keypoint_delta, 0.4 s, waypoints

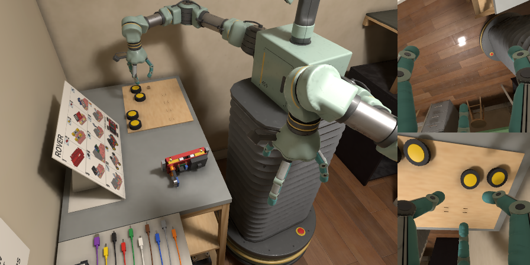R -292 679 1158, -3 100 6, 14 -6 99, 68, tips 0 -42 147, 36 21 147, -36 21 147. L 194 512 417, 0 100 0, -41 0 91, 142, tips 0 82 147, 71 -41 147, -71 -41 147. Base. Camera 825, -2 67 74, 100 2 0

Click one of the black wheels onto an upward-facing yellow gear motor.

R443528596496496482517506488i500500500m500500500 L500500500500500500500500500 B500500500
